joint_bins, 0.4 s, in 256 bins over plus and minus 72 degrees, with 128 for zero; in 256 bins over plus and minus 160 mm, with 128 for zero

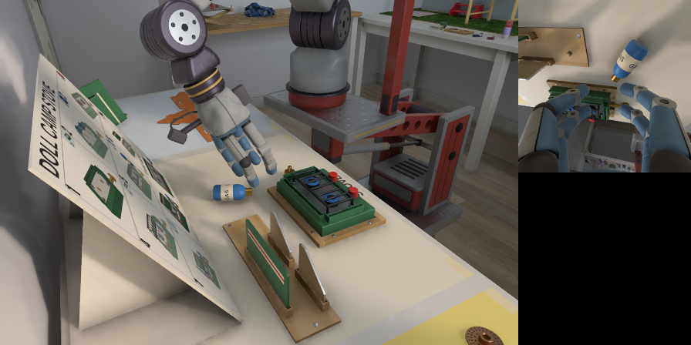R joints -25 32 109 25 55 103, 697 282 69, -35 22 -91, -13 -97 -19, 44, tips 18 -30 146, 18 30 146, -18 30 146, -18 -30 146. Torso joints 329. Base. Camera 985 760 393, -46 -73 -51, -84 55 -4

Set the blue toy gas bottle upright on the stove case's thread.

138 135 119 131 141 160 89 128 128 128 128 128 128 128 128 128 128 128 128 128 128 128 128
